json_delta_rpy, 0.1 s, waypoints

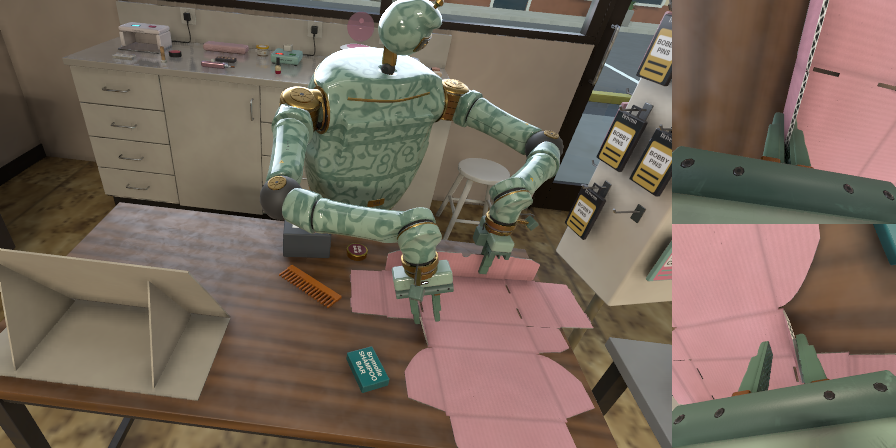R 635 -150 55, 19 21 -96, -41 -87 -27, 30. L 538 94 35, 0 -1 -100, 90 -44 0, 3. Base. Camera 1077 -613 686, -73 38 -57, 41 91 8

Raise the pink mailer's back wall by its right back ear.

{"right": {"position": {"x": 5.7, "y": 1.2, "z": 0.6}, "rotation": {"roll": -7.6, "pitch": 9.9, "yaw": -1.1}, "grip": 0.09}, "left": {"position": {"x": -0.2, "y": 0.0, "z": -1.6}, "rotation": {"roll": -0.4, "pitch": 0.6, "yaw": -0.9}, "grip": 0.00}, "base": {"forward": -0.2, "left": -0.1, "turn_left": 0.0}}
